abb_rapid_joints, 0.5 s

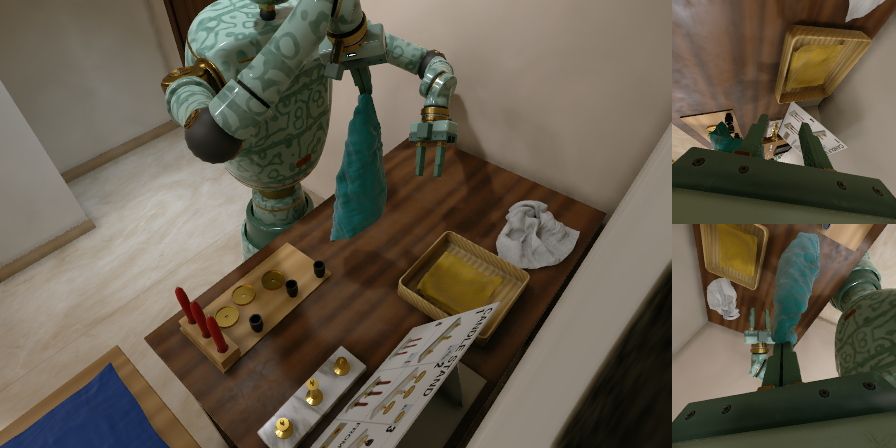R joints 110 27 -57 95 161 -130 1, 425 -63 495, -2 40 -92, -81 -54 -22, 1. L joints 61 45 -54 118 90 -79 -13, 502 101 229, 36 -56 -75, 90 1 43, 43. Torso joints 312. Base. Camera 897 -651 897, -48 50 -72, 74 67 -2
T_ROB_R: MoveAbsJ [110.3,26.8,-56.9,95.1,160.6,-130.0,0.7], vmax, fine, tool0;
T_ROB_R: g_MoveTo 1.2;
T_ROB_L: MoveAbsJ [61.3,45.4,-53.7,118.0,90.1,-78.7,-13.4], vmax, fine, tool0;
T_ROB_L: g_MoveTo 43.5;
Set_torso [312.0];
Set_base [0.0,0.0,0.0];

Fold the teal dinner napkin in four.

T_ROB_R: MoveAbsJ [110.3,26.9,-56.9,95.0,160.7,-130.1,0.7], vmax, fine, tool0;
T_ROB_R: g_MoveTo 0.0;
T_ROB_L: MoveAbsJ [56.9,47.6,-51.7,123.4,84.9,-73.9,2.0], vmax, fine, tool0;
T_ROB_L: g_MoveTo 46.5;
